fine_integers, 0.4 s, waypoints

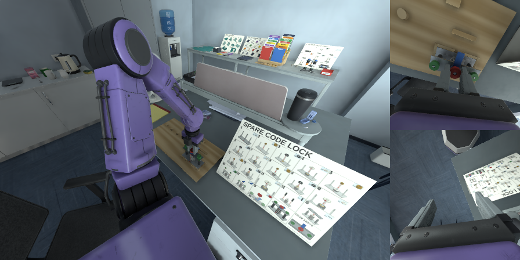R 461 -164 461, 0 0 -100, 0 100 0, 94. L 335 446 90, 0 0 -100, 33 -94 0, 25. Base. Head 56 42. Camera 97 70 627, 42 62 -67, 83 -56 0
46148,-16365,46145,9,31408,-12,9400,33540,44577,8961,30948,5326,37,2493,0,0,0,9784,7310

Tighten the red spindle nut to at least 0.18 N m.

46103,-16437,46146,3,31405,0,9400,33563,44561,9181,30850,5859,51,3993,-1,-2,3,9779,7309
